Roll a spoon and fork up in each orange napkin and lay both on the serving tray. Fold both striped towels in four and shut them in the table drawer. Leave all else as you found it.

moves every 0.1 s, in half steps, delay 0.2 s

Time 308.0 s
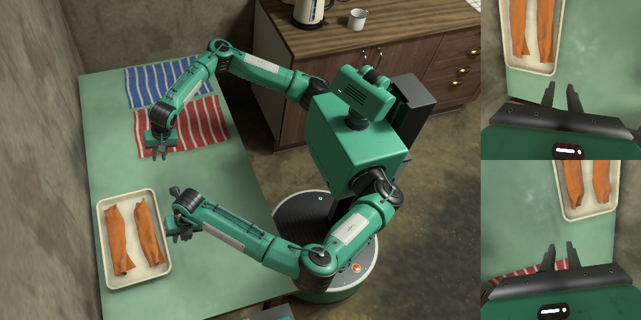C553 R435788470484598492406482472023e487740558 L461788389482598499594517528024e553736345

hold
hold
L503498501
hold
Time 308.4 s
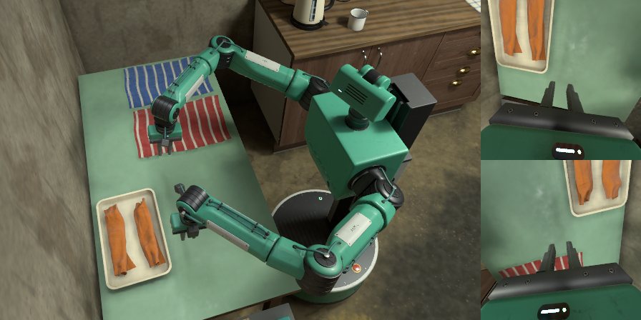C553 R437787472487599492405485472023e487740559 L464787389485599500595514528024e554736344

B498499500
B492497500
B483495500
B474492500
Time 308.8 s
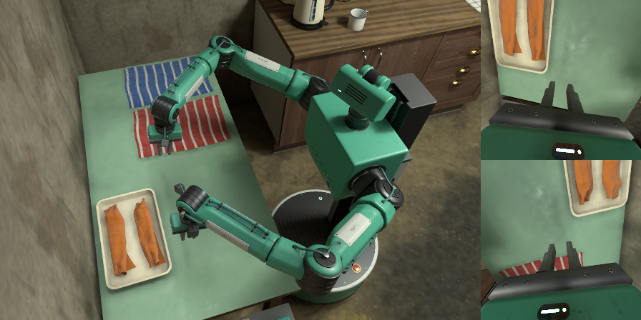C553 R437787472487599493405486472023e488740560 L465787390485599500595514528024e555736345

B465489500
B457486499
B450484499
B444482499
